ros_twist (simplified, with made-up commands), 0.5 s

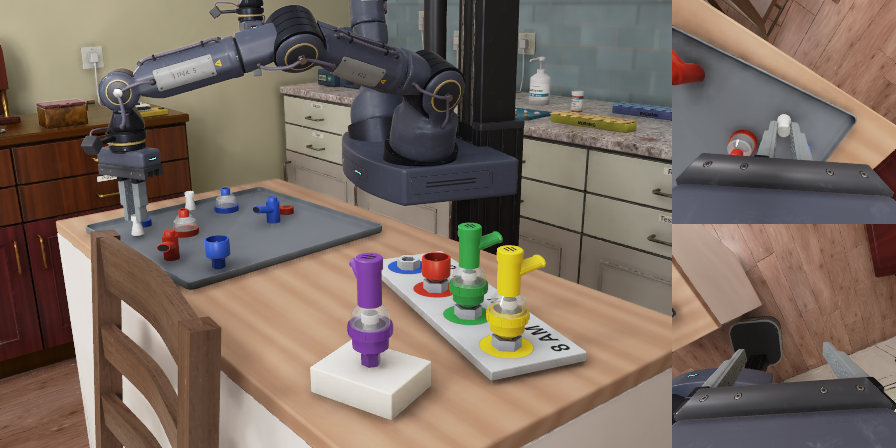R 352 -294 236, 0 0 -100, 0 -100 0, 110. L 665 292 47, 0 0 -100, 72 -70 0, 18. Base. Camera 620 1621 421, -23 -93 -30, -97 25 -3

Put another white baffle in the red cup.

right_twist: {linear: {x: -0.001, y: 0.001, z: 0.000}, angular: {x: 0.00, y: 0.00, z: 0.00}}
right_gripper: {position: 0.110}
left_twist: {linear: {x: -0.121, y: 0.126, z: 0.075}, angular: {x: 0.00, y: 0.00, z: 0.00}}
left_gripper: {position: 0.015}
cmd_vel: {linear: {x: 0.000, y: 0.000}, angular: {z: 0.000}}
